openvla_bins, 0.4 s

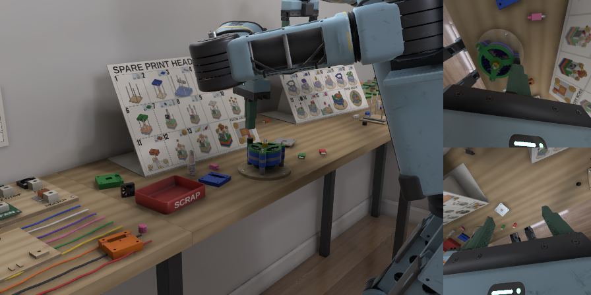R 237 -331 1471, -1 95 31, 86 -15 50, 90. L 74 -60 1221, 0 95 30, -44 -27 85, 0. Base. Camera 429, 0 -95 -30

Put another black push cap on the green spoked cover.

182 169 164 127 191 148 148 128 128 128 128 128 128 0 128 128 128
